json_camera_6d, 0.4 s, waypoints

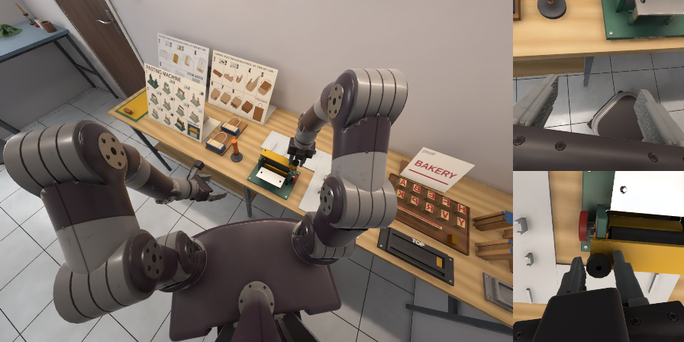R 170 -39 736, 0 51 86, -97 -21 12, 36. L -166 61 691, 44 3 90, 71 60 -36, 94. Base. Camera 758, 0 -51 -86
{"right": {"position": [0.170, -0.039, 0.736], "rotation": [-0.243, 0.832, -0.499, -0.970, -0.211, 0.121], "gripper": 0.036}, "left": {"position": [-0.166, 0.061, 0.691], "rotation": [0.550, -0.799, -0.244, 0.712, 0.601, -0.364], "gripper": 0.094}, "base": [0.000, 0.000, 0.000]}

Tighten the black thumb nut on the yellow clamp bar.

{"right": {"position": [0.170, -0.038, 0.736], "rotation": [-0.550, 0.715, -0.430, -0.835, -0.473, 0.281], "gripper": 0.000}, "left": {"position": [-0.166, 0.061, 0.691], "rotation": [0.550, -0.799, -0.244, 0.712, 0.601, -0.363], "gripper": 0.094}, "base": [0.000, 0.000, 0.001]}
